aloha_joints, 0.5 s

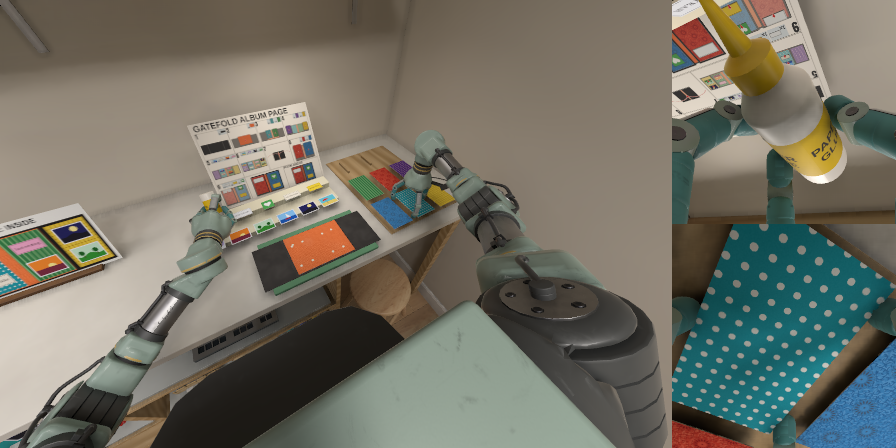R joints 47 51 -27 54 92 -115 -67, 504 -582 21, 0 0 -100, -2 100 0, 112, tips 0 -64 147, 55 33 146, -55 32 147. L joints 40 19 -55 98 -3 -61 -2, 675 41 149, 96 -21 -18, 17 97 -19, 34, tips 0 35 147, 19 -9 145, -15 -12 144. Torso joints 416. Base. Head -29 49. Camera 95 -40 608, 58 -31 -75, -48 -88 0
[0.691, 0.327, -0.954, 1.718, -0.055, -1.058, -0.031, 0.24, 0.000, 0.035, 0.147, 0.019, -0.009, 0.145, -0.015, -0.012, 0.144, 0.821, 0.894, -0.475, 0.936, 1.610, -2.007, -1.164, 0.78, 0.000, -0.064, 0.147, 0.055, 0.033, 0.146, -0.055, 0.032, 0.147, 0.416, 0.000, 0.000, 0.000, -0.498, 0.850]

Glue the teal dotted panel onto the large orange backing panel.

[0.691, 0.327, -0.954, 1.719, -0.055, -1.058, -0.031, 0.13, 0.000, 0.012, 0.138, 0.017, 0.001, 0.142, -0.011, 0.005, 0.139, 0.834, 0.909, -0.476, 0.963, 1.644, -2.051, -1.128, 0.73, 0.000, -0.065, 0.147, 0.048, 0.028, 0.146, -0.050, 0.028, 0.147, 0.416, 0.000, 0.000, 0.000, -0.498, 0.850]
